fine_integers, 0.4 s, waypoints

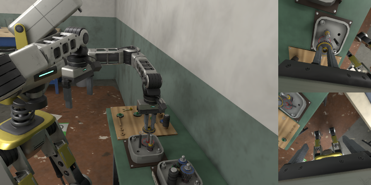R 289 -37 288, 0 0 -100, 0 -100 0, 110. L 488 166 112, 0 0 -100, -82 -57 0, 18. Base. Camera 719 -609 621, -32 86 -40, 93 37 5
28917,-3746,28815,-31407,6,1,11000,48841,16598,11242,27831,-14506,14,1753,0,0,0

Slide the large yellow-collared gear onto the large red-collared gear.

28909,-3753,28819,-31405,8,2,11000,48821,16632,10092,27826,-14514,25,0,-52,-8,2
